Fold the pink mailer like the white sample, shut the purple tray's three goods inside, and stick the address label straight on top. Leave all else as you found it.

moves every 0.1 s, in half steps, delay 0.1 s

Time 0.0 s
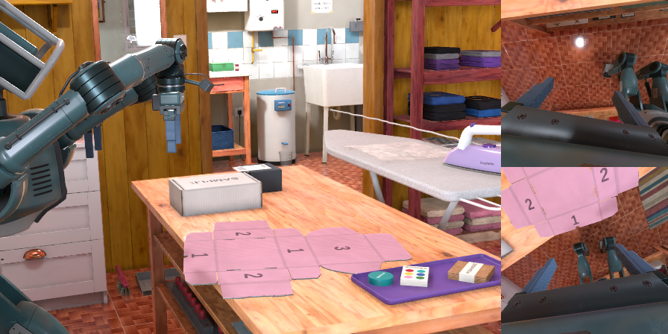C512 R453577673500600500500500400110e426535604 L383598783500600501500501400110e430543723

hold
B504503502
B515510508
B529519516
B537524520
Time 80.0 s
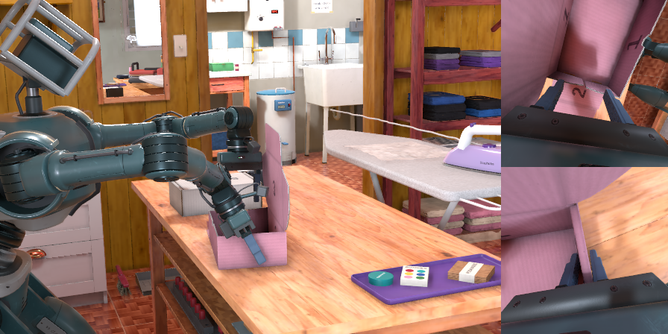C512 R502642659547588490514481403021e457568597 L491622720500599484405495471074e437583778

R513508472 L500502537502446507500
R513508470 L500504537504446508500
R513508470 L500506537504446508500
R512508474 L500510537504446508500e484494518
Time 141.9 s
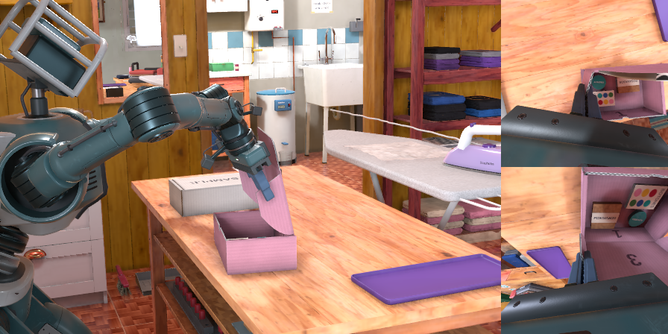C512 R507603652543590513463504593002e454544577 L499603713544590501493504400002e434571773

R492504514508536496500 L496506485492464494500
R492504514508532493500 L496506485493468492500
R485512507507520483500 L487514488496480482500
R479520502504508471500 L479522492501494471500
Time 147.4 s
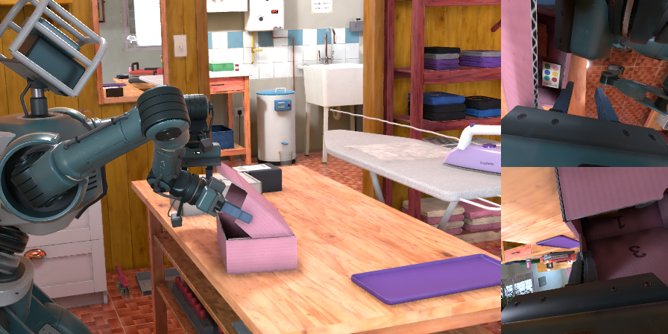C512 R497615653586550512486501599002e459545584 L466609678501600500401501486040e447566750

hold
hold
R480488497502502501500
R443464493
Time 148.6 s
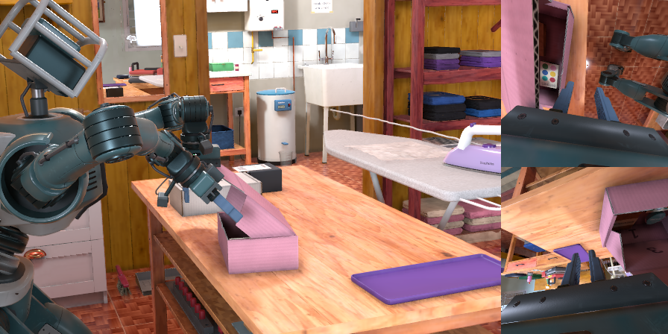C512 R492609633567574512474508596017e440550555 L466611678500600500401500485040e447567750

R553512512464444508500e524510515 L489520502
R553514512464444508500 L489520502500502500500
R554512510465444507500 L492516501
R554512510464442505500 L494508501
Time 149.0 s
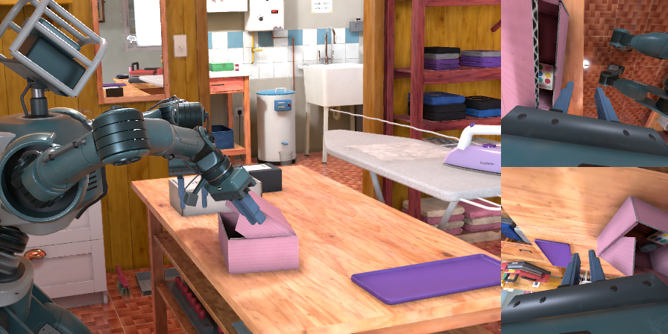C512 R502611634557581516443525578017e444551558 L464614678501600500401501486040e447569751

R553512509464442505500
R553512509464444508500
R554512508464444508500
R554512508462444507500
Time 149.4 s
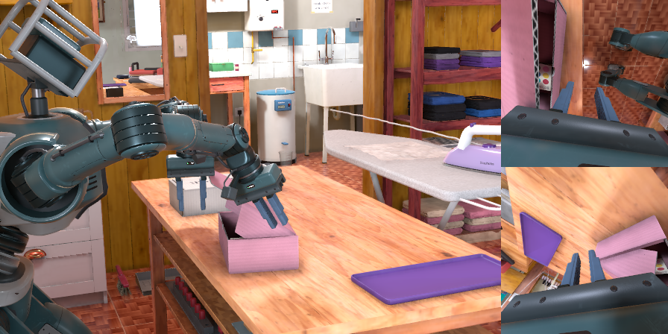C512 R513614637546587515417537541017e451550566 L463615679501600500401501487040e447570752

R550512512465446507500
R548514523470452507500
R540516544478466506500e537506575
R528516570488482506500e536506586
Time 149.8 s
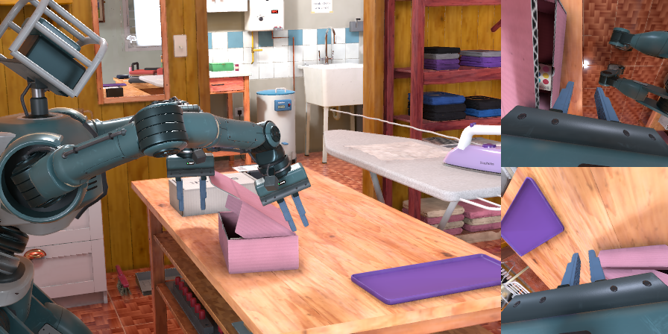C512 R524616640536593508407536496017e459552579 L463615679501600500401501487040e447570752

R518518590494494505500
R513520604498502506500
R511522610501506506500
R511520610501506506500
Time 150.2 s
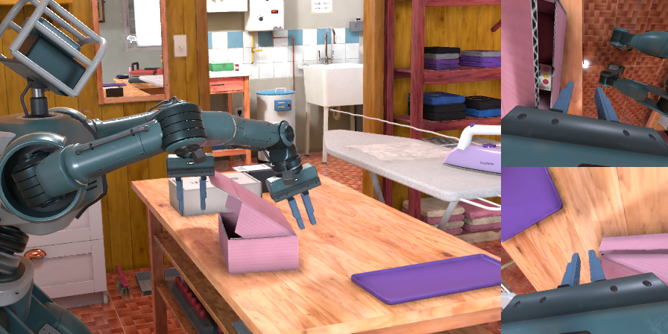C512 R529621658530595504406530483017e466555598 L463615679501600500401501487040e447570752

R508528598501506506500
R503538580
R497548555502502501500
R493550537
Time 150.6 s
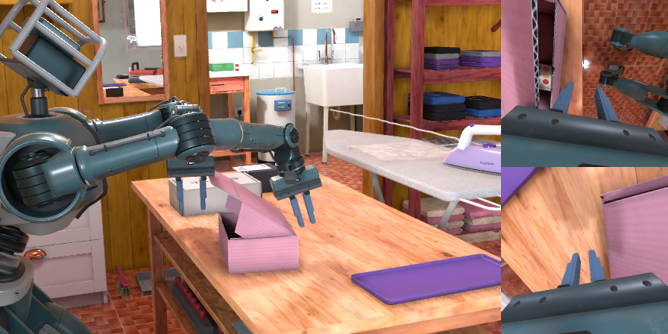C512 R530627679525597503404526487017e468563620 L463615679501600500401501487040e447570752

R487540520
R484520508
R487504498
hold
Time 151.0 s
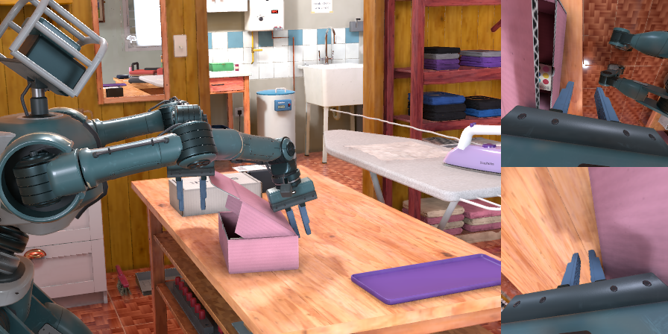C512 R527635684525597503404526487017e469567624 L463615679501600500401501487040e447570752

hold
hold
hold
R500500503 L500512503
R502500504500502500500 L501524506
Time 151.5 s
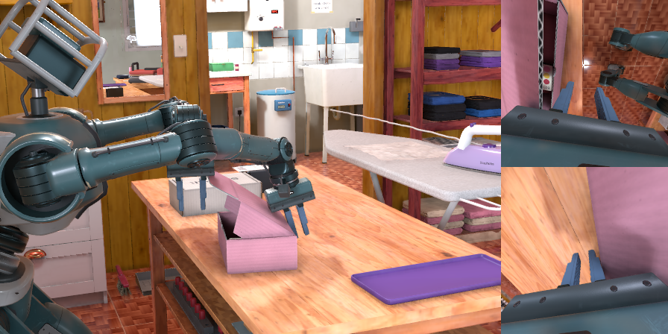C512 R527635684526597503404526487017e469566623 L463615679501600500401501487040e447570752

R502500504 L499536504
L500540503
R496502502 L502542501
L503540502
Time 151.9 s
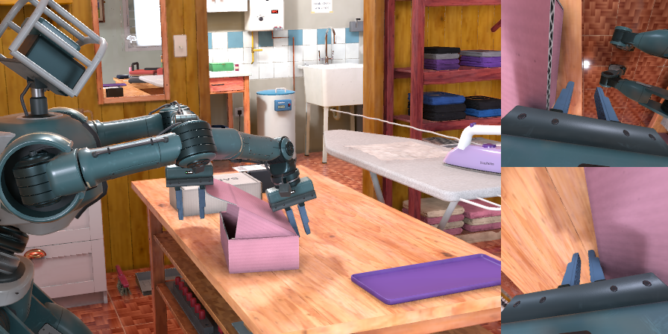C512 R528634684526596503404526489016e469566624 L462622679502600500401502487039e447573753

L506538502499500504500
L512536501
L519532501
L520530503
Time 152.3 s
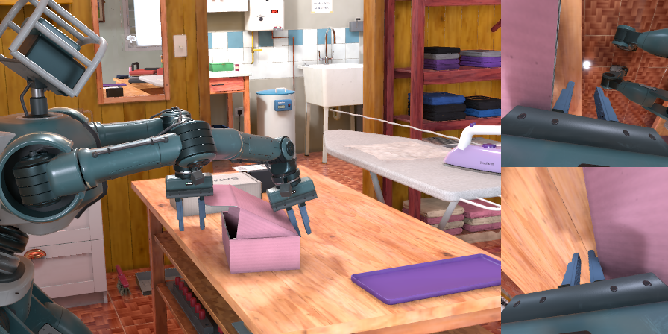C512 R528634684526596503404526489016e469566624 L462629679503600500401503487037e447576753

R489506504 L520528503
L522530504
R492508504 L525528503
R496510502 L523524502
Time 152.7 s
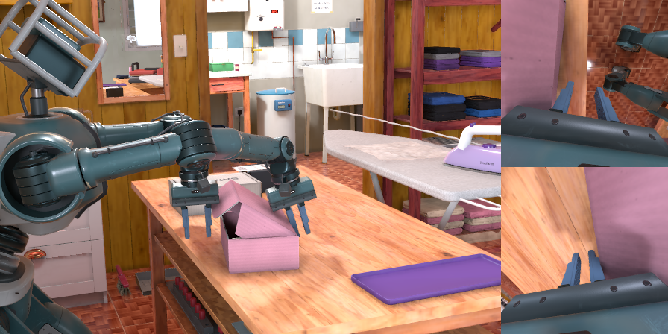C512 R528634684526597503404526489016e469566624 L466634680503600500401503487040e447579753

R499514502 L520520503
R499518502 L516520502
R499520502 L513522500
R500522500 L508522499
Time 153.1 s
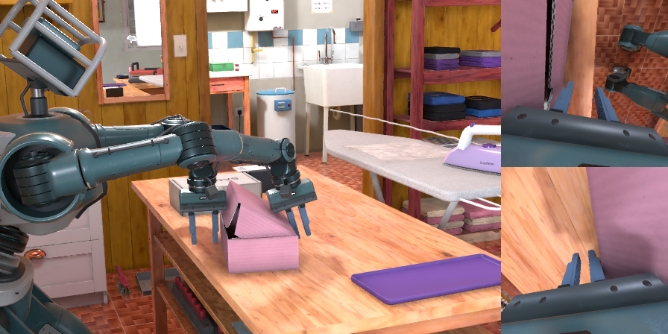C512 R528636684526597503404526488016e469567624 L470637680501600500401501487040e447581752

R502524501 L506524499
R502526501 L503526500
R502528501 L500528500
R503528500 L497526500
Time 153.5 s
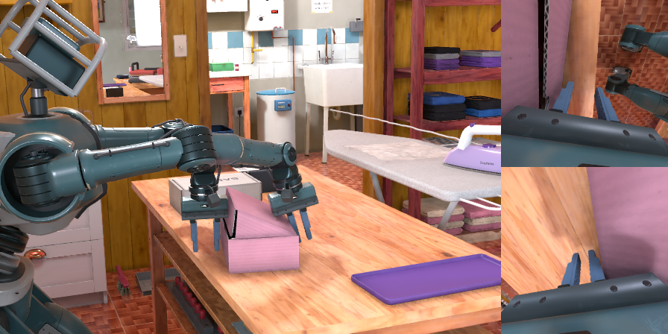C512 R529638685525597504404525489017e469569625 L470642680501600500401501487040e447584752

R500526500 L500516500
Le501494498
R500518500 L503500500
hold
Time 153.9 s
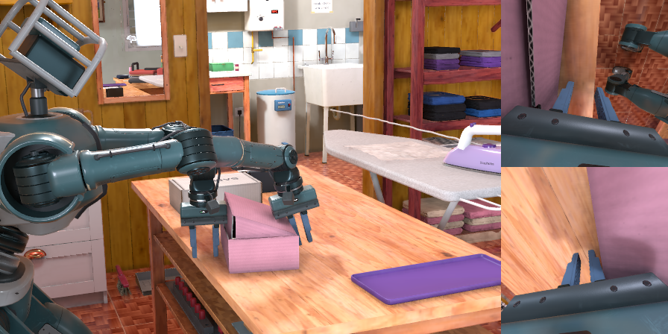C512 R529640684524597503404524489017e469571626 L469645680501600500401501487040e447585752

hold
hold
L493496500499500502485
L483488500
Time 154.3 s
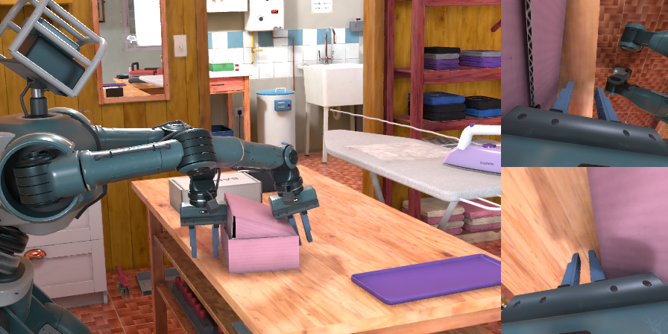C512 R529640684524597503404524488017e469571626 L469645680500600500401500487040e447585752

L485474504501500498500
L491458508502502494500
L503434520500500490500
L514412528501500486500
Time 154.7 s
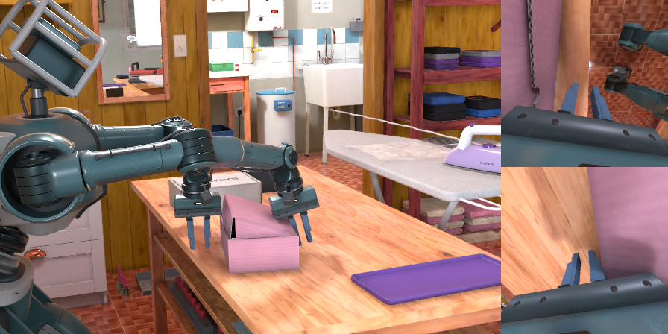C512 R529640685524597503404524488017e469571626 L466640681502600501401502488025e447582753

L521402533502500484500
L521402533503500485500
L525408533503500485500
L535416531502502484500e481450519
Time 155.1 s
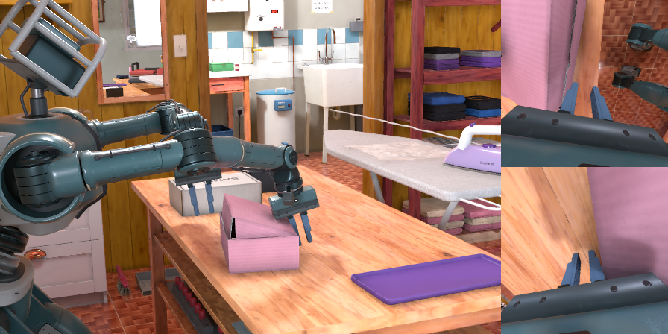C512 R529640685524597503404524488017e469571626 L470618688514599502402515488025e444572759

L557444524502500487500
L580472517500500490500
L589498511500500493500
L583514509500500493500
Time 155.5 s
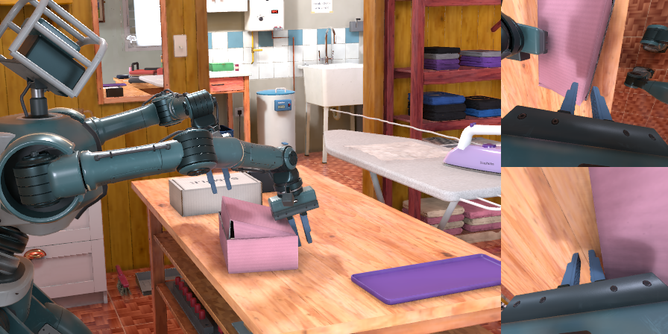C512 R528640685524597503404524488017e469571626 L483607693523597502403523488025e441565761

L548536506
L513552500
L494558498
L491552498
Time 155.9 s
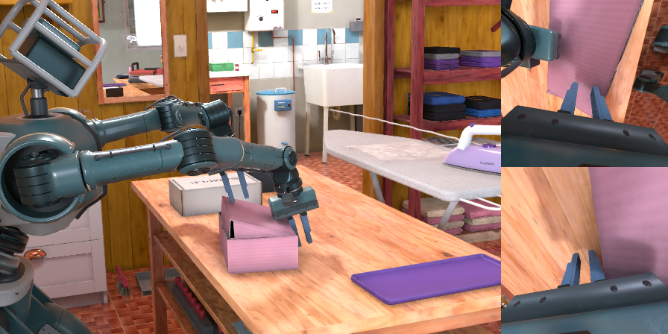C512 R529640685524597503404524488017e469571626 L491615694526597503404526488025e443569759

L493546500e499514504
L497538500
L498530499
L500522500
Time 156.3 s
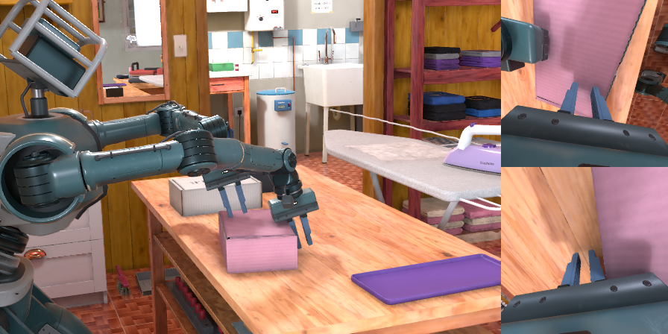C512 R529641685525597503404525488017e469571626 L490624694526597503404526488025e443573760

L500512500
hold
hold
R503454500500500500513 L495478514
R507408500e492450501 L491452528498500499500
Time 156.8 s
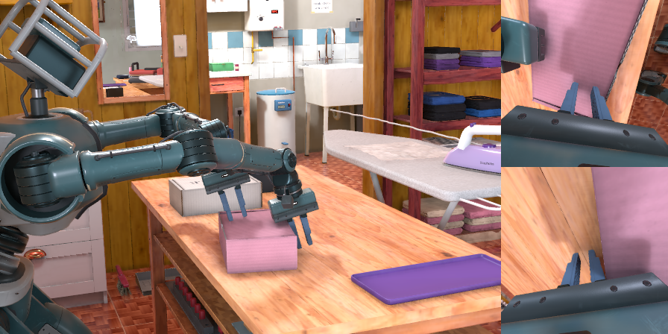C512 R529641685525597503404526488017e469571626 L489625694526597503404526488025e443574760

R507386500501502498500 L498444536495498494500
R501400498502508501500 L510458537489496492500
R495430486506524505500 L533478539485494487500
R487456478511540506500 L548490543479492482500
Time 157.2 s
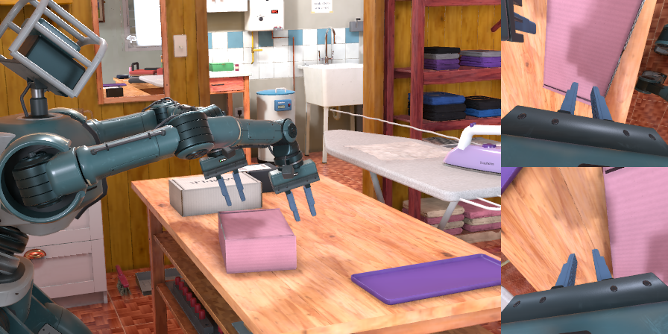C512 R530621684526597503404526491030e467561625 L489616700529596499405529486025e439571767

R481474471514550505500 L556498549478492476500
R481480471514552505500 L558500556477492473500
R480482470515554506500 L556500562479492472500
R480482470515554506500 L553498569480492470500e445522551
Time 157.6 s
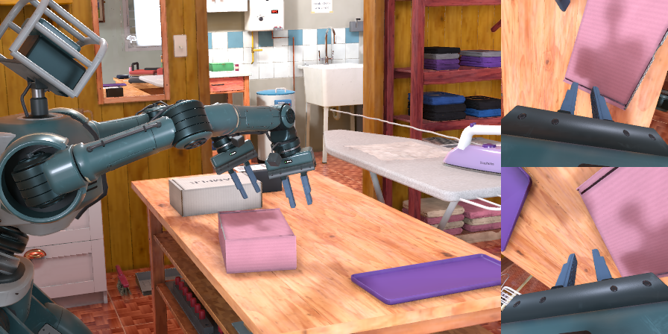C512 R527614680523597504404522520030e466555618 L499615709542590489411539477025e431576777

R480482470515554506500 L549494576482492467500
R480482470514556508500 L544490582485492467500
R480480470514556508500e489472464 L536488589488492466500
R480482470515554506500 L530486594489494464500
